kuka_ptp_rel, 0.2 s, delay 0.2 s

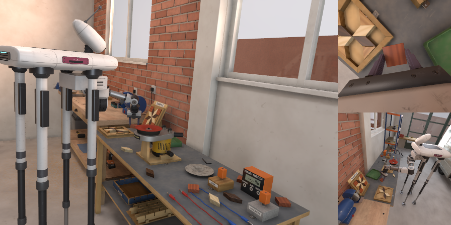R joints -76 100 101 114 105 73 -85, 716 208 127, 25 23 -94, 69 -73 0, 56. Torso joints 683. Base. Camera -621 -1395 646, 72 66 -19, 68 -72 9

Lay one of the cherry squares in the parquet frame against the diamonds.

PTP_REL {A1 -3.82, A2 -0.45, A3 0.81, A4 -3.48, A5 -0.30, A6 -0.51, A7 0.24}
GRIP(45.1)
